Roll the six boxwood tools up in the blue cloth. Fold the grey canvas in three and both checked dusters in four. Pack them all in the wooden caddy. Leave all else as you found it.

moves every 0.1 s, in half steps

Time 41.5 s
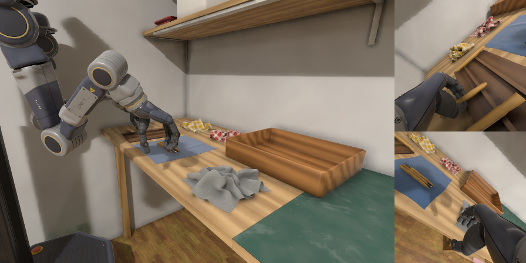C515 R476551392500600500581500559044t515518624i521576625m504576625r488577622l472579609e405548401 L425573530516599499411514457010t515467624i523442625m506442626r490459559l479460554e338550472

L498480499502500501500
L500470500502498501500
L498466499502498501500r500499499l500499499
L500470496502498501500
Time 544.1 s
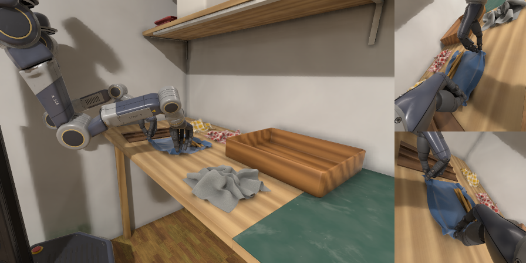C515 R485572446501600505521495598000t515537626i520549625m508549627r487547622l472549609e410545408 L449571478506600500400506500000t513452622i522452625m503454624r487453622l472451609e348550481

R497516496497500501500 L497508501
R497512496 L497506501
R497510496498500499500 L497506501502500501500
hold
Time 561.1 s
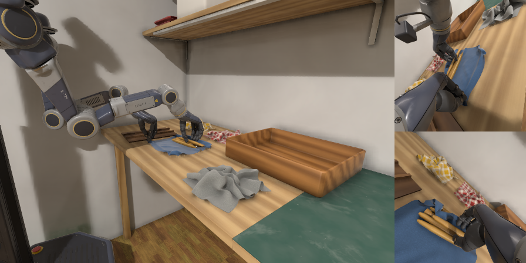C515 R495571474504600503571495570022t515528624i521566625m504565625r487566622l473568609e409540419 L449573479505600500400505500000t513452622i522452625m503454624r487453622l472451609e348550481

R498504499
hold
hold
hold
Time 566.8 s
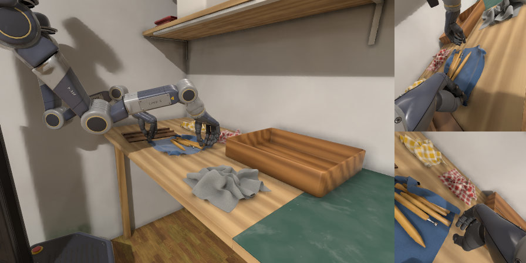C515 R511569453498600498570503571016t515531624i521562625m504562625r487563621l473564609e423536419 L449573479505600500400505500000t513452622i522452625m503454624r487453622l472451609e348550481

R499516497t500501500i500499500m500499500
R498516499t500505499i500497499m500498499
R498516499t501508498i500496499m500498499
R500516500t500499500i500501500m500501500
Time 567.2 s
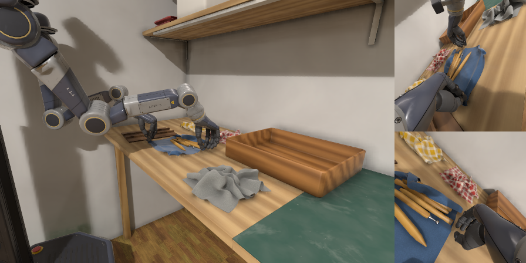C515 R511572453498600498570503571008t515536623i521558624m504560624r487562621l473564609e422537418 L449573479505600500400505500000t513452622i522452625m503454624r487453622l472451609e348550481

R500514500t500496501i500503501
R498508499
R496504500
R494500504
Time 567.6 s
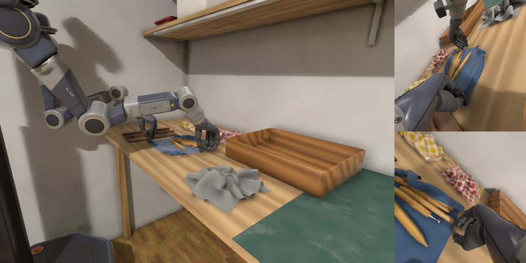C515 R510575453498600498570503571014t515532624i521561625m504561625r487562621l473564609e422537418 L449573479505600500400505500000t513452622i522452625m503454624r487453622l472451609e348550481

R492498507
R489498508
R486498511499500502500
R485498513
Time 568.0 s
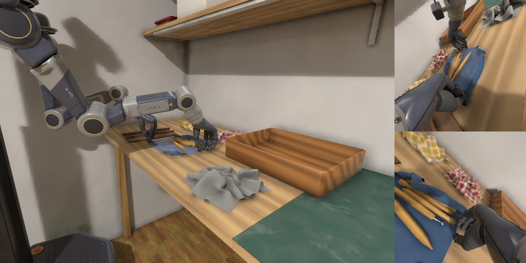C515 R509575455497600498570504571014t515532624i521561625m504561625r487562621l473564609e420537418 L449573479505600500400505500000t513452622i522452625m503454624r487453622l472451609e348550481

R488498512e491500509
R488498510e489500508
R488498510
R491500505
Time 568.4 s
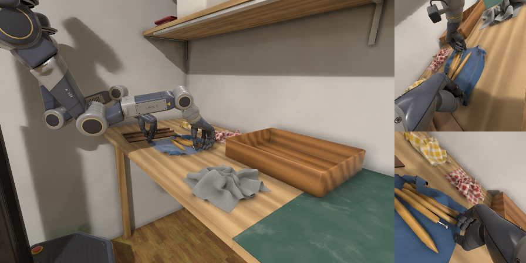C515 R506575458497600498570504571014t515532624i521561625m504561625r487562621l473564609e418538419 L449573479505600500400505500000t513452622i522452625m503454624r487453622l472451609e348550481

R495498502
R497498501
hold
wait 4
R499492497t500495500i500505500m500505500r500504500l500505500
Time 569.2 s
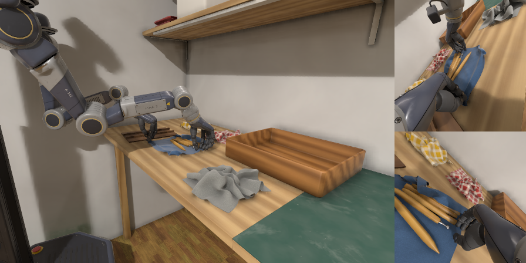C515 R506575458497600498570504571014t515532624i521561625m504561625r487562621l473564609e418538419 L449573479505600500400505500000t513452622i522452625m503454624r487453622l472451609e348550481

R503486495t500492500i500508500m500508500r500507500l500508500
R503482493
R502480492
R501480494
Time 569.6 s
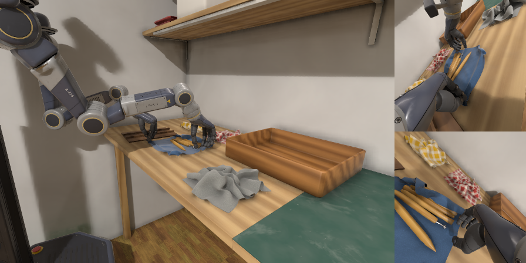C515 R507571457497600498570504571029t515525624i521569625m504569625r487569621l473572609e419537419 L449573479505600500400505500000t513452622i522452625m503454624r487453622l472451609e348550481

R502482496t500496500i500504500m500504500r500504500l500504500
R498484499501500498500t500488500i500512500m500512500r500512500l500510500
R494486499t500482500i500518500m500517500r500517500l500515500
R488488501501502498500i500514500m500514500r500514500
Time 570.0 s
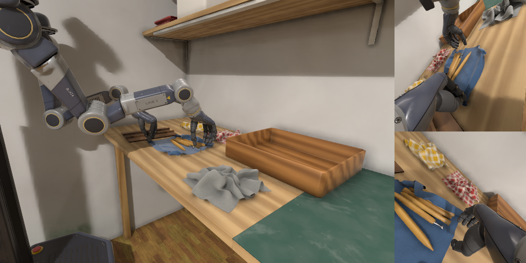C515 R507568457498600498570503571044t515518624i521576626m504576625r487577621l473579610e419537420 L449573479505600500400505500000t513452622i522452625m503454624r487453622l472451609e348550481

R484486501504502497500t500492500
R481488502504500495500l500503499
R479488503505500494500
R478490505505500494500
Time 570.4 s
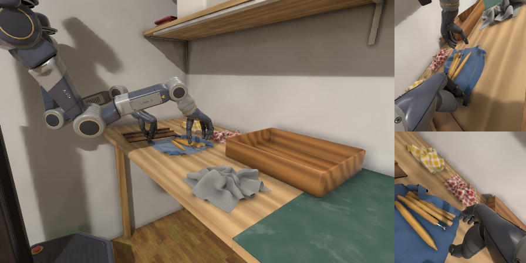C515 R503565457501600501571498570066t515506624i521587625m504587625r487587621l473589609e415539418 L449573479505600500400505500000t513452622i522452625m503454624r487453622l472451609e348550481

R478490505506502496500
R479490506506502496500
R480492508505500494500
R482496509505500494500
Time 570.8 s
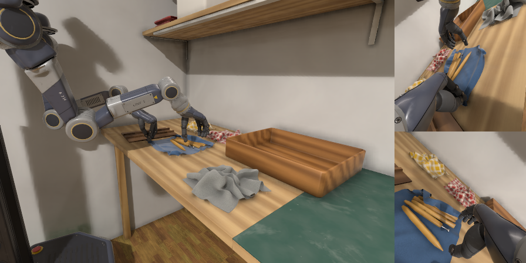C515 R499563459506600505571492570066t515506624i521587625m504587625r487587621l472590609e411542416 L449573479505600500400505500000t513452622i522452625m503454624r487453622l472451609e348550481

R484496510504502495500t500497500i500504500m500503500r500504500
R488498512504502497500t500488500i500512500m500512500r500511500l500507497
R488500512504500497500t500485500i500513500m500516500r500516500l500510496
R487500514504500497500t500488500
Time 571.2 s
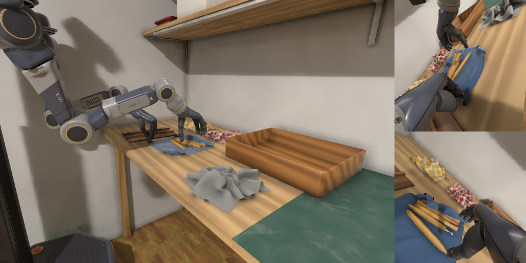C515 R496563462508599508572488569087t515496624i521598626m504598625r487598622l472595606e407543414 L449573479505600500400505500000t513452622i522452625m503454624r487453622l472451609e348550481

R488500516504500495500i500505499
R487500518l500503499
R487502518504502497500i500502500l500503499
R487502518504502497500
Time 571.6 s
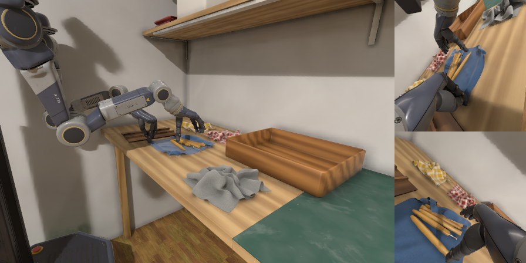C515 R494564466511599511572485568096t515491624i521603625m504603625r487604621l472601604e405544412 L449573479505600500400505500000t513452622i522452625m503454624r487453622l472451609e348550481

R489502514502500496500
R491502509502500496500
R496500503
hold
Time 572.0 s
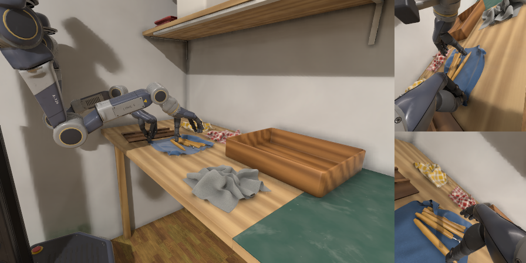C515 R492564468513598512572482567096t515491624i521603625m504603625r487604621l472602603e403545411 L449573479505600500400505500000t513452622i522452625m503454624r487453622l472451609e348550481

hold
R496502505
R493502510503500499500
R491504509504500497500
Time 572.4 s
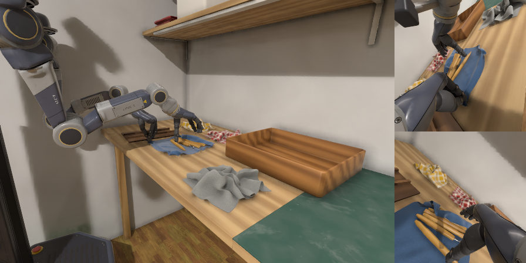C515 R492565470513598513572481567096t515491624i521603625m504603625r487604621l472602603e403545411 L449573479505600500400505500000t513452622i522452625m503454624r487453622l472451609e348550481

R492504507503500495500t500498499i500502499m500502500r500502500l500502499
R496508505503500495500
R497512501504500495500
R498518499504500495500t500499500i500501500
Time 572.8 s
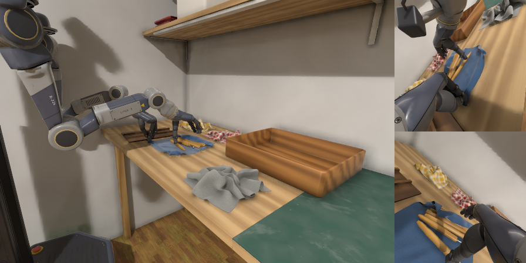C515 R491567471517597516571477567096t515489623i521605624m504605625r487606621l472604602e401546409 L449573479505600500400505500000t513452622i522452625m503454624r487453622l472451609e348550481

R498520499504500495500
R497518501
R499512502503500499500
R501506503
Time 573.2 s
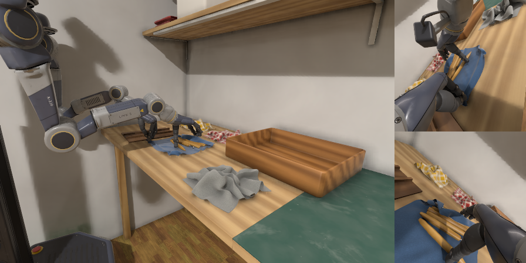C515 R491571471518597518571474566096t515489623i521605624m504605625r487606621l472604602e400547406 L449573479505600500400505500000t513452622i522452625m503454624r487453622l472451609e348550481

R505502504
R507500508
R508500511497500501500
R510498512
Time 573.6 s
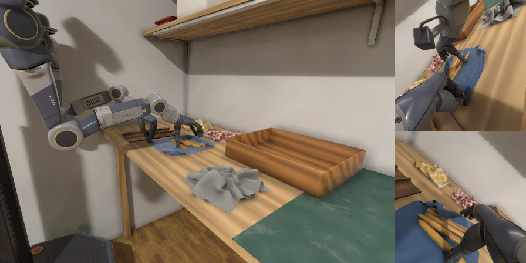C515 R493571473518597517571475566096t515489623i521605624m504605625r487606621l472604602e401546408 L449573479505600500400505500000t513452622i522452625m503454624r487453622l472451609e348550481

R513498511
R513500511499500502500e510488525
R511500510496500503500
R506498510496500503500
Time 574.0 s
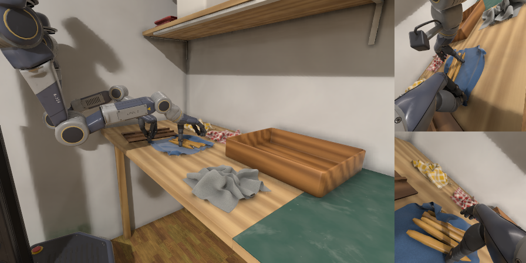C515 R496571476516598515571478567096t515489623i521605624m504605625r487606621l472604602e403544413 L449573479505600500400505500000t513452622i522452625m503454624r487453622l472451609e348550481

R506500505496502503500
R505502504495500506500
R503506504490500511500
R503506504487500514500
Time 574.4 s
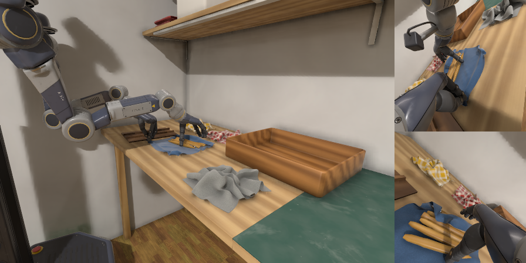C515 R497573477510599509572486568096t515489623i521605624m504605625r487606621l472604602e407542417 L449573479505600500400505500000t513452622i522452625m503454624r487453622l472451609e348550481

R503508504486500515500
R501508503487500514500
R500506500490500511500
R500502500495500506500
